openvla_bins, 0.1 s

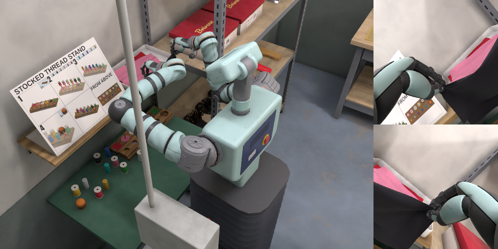R -58 -335 1770, -41 47 78, -69 -72 7, 0, tips 13 35 103, 19 46 105, 4 47 104. L -170 -216 1656, -36 42 83, 72 69 -4, 0, tips 13 -38 103, 21 -45 105, 3 -43 103. Base. Camera 1544, -2 -71 -71

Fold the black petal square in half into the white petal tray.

125 117 120 130 127 131 0 128 128 128 128 128 128 128 128 128 125 117 120 130 126 130 0 128 128 128 128 128 128 128 128 128 128 128 128
